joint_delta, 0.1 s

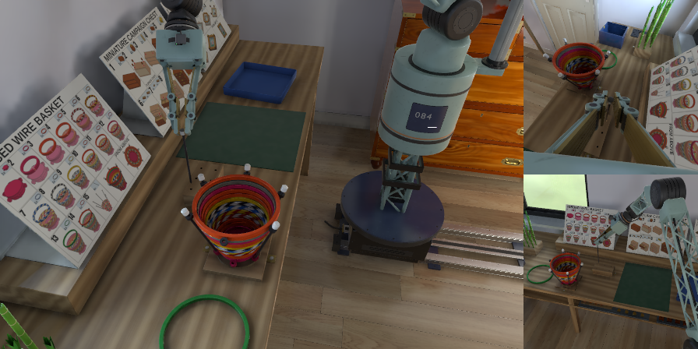R joints 61 47 85 59 52 -114, 694 -720 261, 69 16 -71, 23 -97 0, 13. Torso joints 162. Base. Camera 1506 -341 859, -74 -15 -66, -20 98 0

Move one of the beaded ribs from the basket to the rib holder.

R500503499502499498487 B500500500
